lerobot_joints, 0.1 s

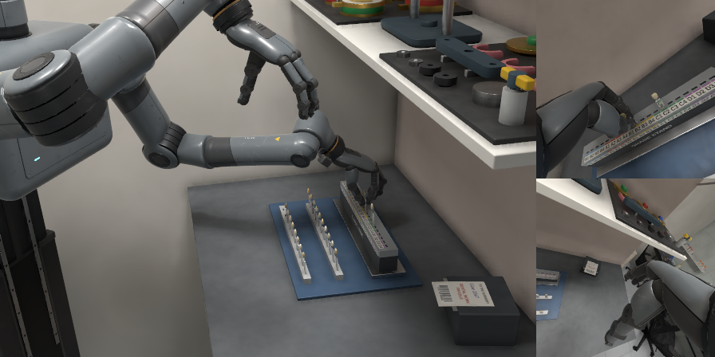R joints 97 33 -54 92 -116 102 -108, 496 95 469, 0 0 -100, 100 0 0, 96, tips 17 -13 122, 29 106 123, 6 107 125, -18 107 121. L joints -2 26 6 100 2 -64 38, 535 488 103, 8 5 -100, -81 -58 -10, 8, tips 23 -41 123, 24 -55 124, 6 -76 125, -15 -76 121. Torso joints 807. Base. Camera 890 -783 804, -38 81 -44, 91 41 -4
{"right_j1.pos": 96.5, "right_j2.pos": 32.6, "right_j3.pos": -54.0, "right_j4.pos": 92.1, "right_j5.pos": -115.6, "right_j6.pos": 102.0, "right_j7.pos": -107.6, "right_grip.pos": 100, "right_thumb_x.pos": 16.8, "right_thumb_y.pos": -12.7, "right_thumb_z.pos": 121.9, "right_index_x.pos": 29.1, "right_index_y.pos": 106.0, "right_index_z.pos": 123.5, "right_middle_x.pos": 5.6, "right_middle_y.pos": 107.0, "right_middle_z.pos": 124.6, "right_ring_x.pos": -18.0, "right_ring_y.pos": 106.8, "right_ring_z.pos": 121.1, "left_j1.pos": -1.7, "left_j2.pos": 26.0, "left_j3.pos": 6.0, "left_j4.pos": 99.6, "left_j5.pos": 2.0, "left_j6.pos": -64.2, "left_j7.pos": 37.6, "left_grip.pos": 8, "left_thumb_x.pos": 23.2, "left_thumb_y.pos": -41.3, "left_thumb_z.pos": 123.2, "left_index_x.pos": 24.2, "left_index_y.pos": -54.8, "left_index_z.pos": 123.9, "left_middle_x.pos": 5.6, "left_middle_y.pos": -76.0, "left_middle_z.pos": 124.6, "left_ring_x.pos": -15.2, "left_ring_y.pos": -75.8, "left_ring_z.pos": 120.7, "t1.pos": 807.3, "forward.pos": 0.0, "left.pos": 0.0, "turn_left.pos": 0.0}

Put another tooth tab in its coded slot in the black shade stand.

{"right_j1.pos": 96.5, "right_j2.pos": 32.5, "right_j3.pos": -54.0, "right_j4.pos": 92.0, "right_j5.pos": -115.6, "right_j6.pos": 102.0, "right_j7.pos": -107.7, "right_grip.pos": 100, "right_thumb_x.pos": 16.8, "right_thumb_y.pos": -12.7, "right_thumb_z.pos": 121.9, "right_index_x.pos": 29.1, "right_index_y.pos": 105.9, "right_index_z.pos": 123.5, "right_middle_x.pos": 5.6, "right_middle_y.pos": 107.0, "right_middle_z.pos": 124.6, "right_ring_x.pos": -18.0, "right_ring_y.pos": 106.8, "right_ring_z.pos": 121.1, "left_j1.pos": -1.7, "left_j2.pos": 26.0, "left_j3.pos": 5.9, "left_j4.pos": 99.3, "left_j5.pos": 2.0, "left_j6.pos": -64.1, "left_j7.pos": 37.6, "left_grip.pos": 0, "left_thumb_x.pos": 24.5, "left_thumb_y.pos": -55.9, "left_thumb_z.pos": 117.4, "left_index_x.pos": 23.2, "left_index_y.pos": -41.4, "left_index_z.pos": 117.8, "left_middle_x.pos": 5.6, "left_middle_y.pos": -76.0, "left_middle_z.pos": 124.3, "left_ring_x.pos": -15.5, "left_ring_y.pos": -75.6, "left_ring_z.pos": 120.7, "t1.pos": 807.3, "forward.pos": 0.0, "left.pos": 0.0, "turn_left.pos": 0.0}
